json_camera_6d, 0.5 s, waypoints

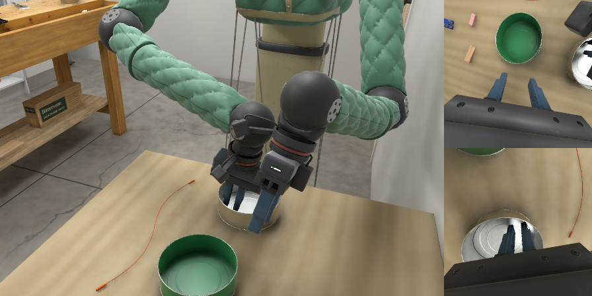R 21 124 806, -17 81 56, -91 -34 22, 14. L 64 117 602, -32 90 29, 38 -15 91, 44. Camera 546, 1 -86 -51
{"right": {"position": [0.021, 0.124, 0.806], "rotation": [-0.370, 0.472, -0.800, -0.913, -0.344, 0.219], "gripper": 0.014}, "left": {"position": [0.064, 0.117, 0.602], "rotation": [-0.868, -0.401, 0.292, 0.379, -0.154, 0.913], "gripper": 0.044}}

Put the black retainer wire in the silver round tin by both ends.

{"right": {"position": [0.021, 0.058, 0.775], "rotation": [-0.358, 0.334, -0.872, -0.928, -0.230, 0.293], "gripper": 0.036}, "left": {"position": [0.064, 0.117, 0.602], "rotation": [-0.868, -0.401, 0.293, 0.379, -0.155, 0.912], "gripper": 0.044}}
